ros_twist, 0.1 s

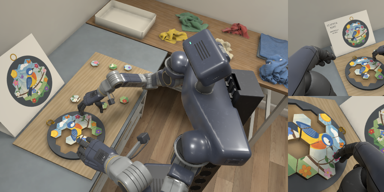R 464 -182 73, -1 0 -100, 98 18 -1, 82, tips 15 -2 125, 24 95 125, 6 95 126, -10 40 65, -21 39 59. L 377 216 385, -2 -50 -86, -89 41 -21, 96, tips 15 12 123, 21 -106 124, 4 -106 125, -13 -107 122, -28 -104 102. Base. Camera 345 646 1122, -11 -67 -73, -99 2 13

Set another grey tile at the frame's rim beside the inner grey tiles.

right_twist: {linear: {x: -0.100, y: -0.177, z: -0.021}, angular: {x: 0.00, y: -0.04, z: 1.31}}
right_gripper: {position: 0.082}
right_thumb: {thumb_x: 0.000, thumb_y: 0.000, thumb_z: 0.000}
right_index: {index_x: 0.000, index_y: 0.000, index_z: 0.000}
right_middle: {middle_x: 0.000, middle_y: 0.000, middle_z: 0.000}
right_ring: {ring_x: 0.000, ring_y: 0.000, ring_z: 0.000}
right_little: {little_x: 0.000, little_y: 0.000, little_z: 0.000}
left_twist: {linear: {x: 0.000, y: 0.000, z: 0.000}, angular: {x: 0.00, y: 0.00, z: 0.00}}
left_gripper: {position: 0.096}
left_thumb: {thumb_x: 0.000, thumb_y: 0.000, thumb_z: 0.000}
left_index: {index_x: 0.000, index_y: 0.000, index_z: 0.000}
left_middle: {middle_x: 0.000, middle_y: 0.000, middle_z: 0.000}
left_ring: {ring_x: 0.000, ring_y: 0.000, ring_z: 0.000}
left_little: {little_x: 0.000, little_y: 0.000, little_z: 0.000}
cmd_vel: {linear: {x: 0.000, y: 0.000}, angular: {z: 0.00}}
